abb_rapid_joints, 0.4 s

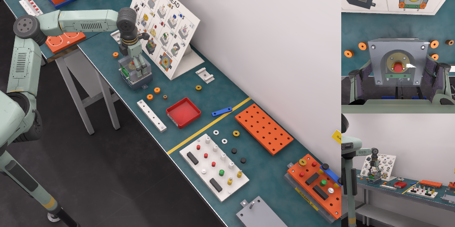R joints -42 108 84 98 71 93 -39, 724 -82 87, 0 0 -100, -32 -95 0, 103. Torso joints 569. Base. Camera 48 -783 1144, 44 34 -83, 58 -82 -3
MoveAbsJ [-41.9,108.2,84.5,97.8,71.1,92.9,-38.7], vmax, fine, tool0;
g_MoveTo 103.4;
Set_torso [569.3];
Set_base [0.0,0.0,0.0];

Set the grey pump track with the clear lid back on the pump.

MoveAbsJ [-42.2,107.7,85.3,98.6,71.6,91.9,-40.7], vmax, fine, tool0;
g_MoveTo 92.0;
Set_base [0.0,-0.1,0.0];
